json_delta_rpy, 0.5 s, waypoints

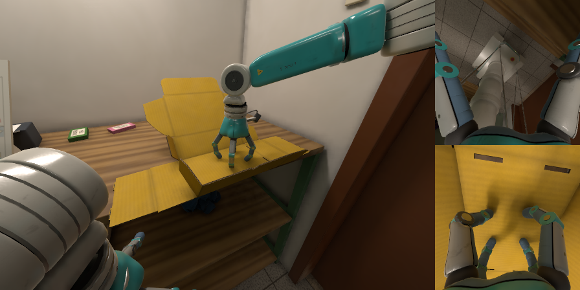R 512 -171 865, 0 0 -100, -90 43 0, 67, tips 0 -39 123, 41 0 123, 0 41 123, -39 0 123. L 247 76 809, 0 0 -100, 100 -6 0, 126, tips 0 105 99, 104 0 100, 0 -104 100, -104 0 100. Base. Head -16 28. Camera 163 -24 1102, 85 -24 -47, -27 -96 0

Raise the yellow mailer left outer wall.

{"right": {"position": {"x": -4.5, "y": -3.8, "z": -16.3}, "rotation": {"roll": 0.7, "pitch": 0.2, "yaw": -0.3}, "grip": 0.51, "thumb": {"thumb_x": 0.0, "thumb_y": -0.3, "thumb_z": 0.0}, "index": {"index_x": 16.0, "index_y": 0.0, "index_z": 2.0}, "middle": {"middle_x": 0.0, "middle_y": -2.5, "middle_z": 0.1}, "ring": {"ring_x": -0.8, "ring_y": 0.0, "ring_z": 0.7}}, "left": {"position": {"x": 38.2, "y": 7.2, "z": -0.2}, "rotation": {"roll": -1.6, "pitch": -0.3, "yaw": 0.0}, "thumb": {"thumb_x": 0.0, "thumb_y": 0.7, "thumb_z": -0.7}, "index": {"index_x": 1.2, "index_y": 0.0, "index_z": -2.1}, "middle": {"middle_x": 0.0, "middle_y": -1.2, "middle_z": -2.1}, "ring": {"ring_x": -1.8, "ring_y": 0.0, "ring_z": -2.2}}, "base": {"forward": -0.1, "left": 0.0, "turn_left": 0.0}}
